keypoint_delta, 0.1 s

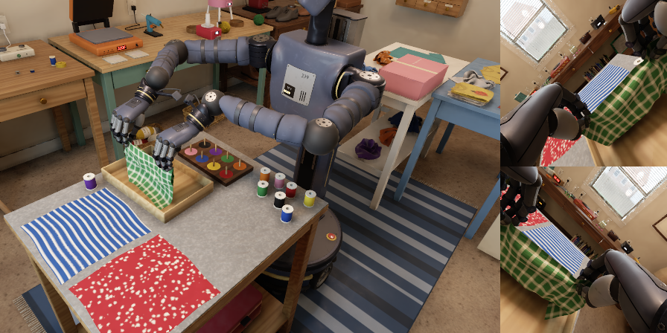R -333 610 925, -19 95 -25, -48 -31 -82, 0, tips 16 44 122, 21 58 125, 4 55 124, -13 53 122, -27 54 109. L -198 606 816, -21 95 -24, 77 31 56, 0, tips 16 -46 121, 21 -58 125, 4 -56 124, -13 -53 122, -28 -55 109. Base. Camera 1525, 4 59 81, 100 -7 0

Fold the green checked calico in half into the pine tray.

R487480488505502505504503504t501514494i499489496m500497498r500500500l500500500 L488481488504502505504503505t501487494i499511496m500503499r500500500l500499500 B500500500
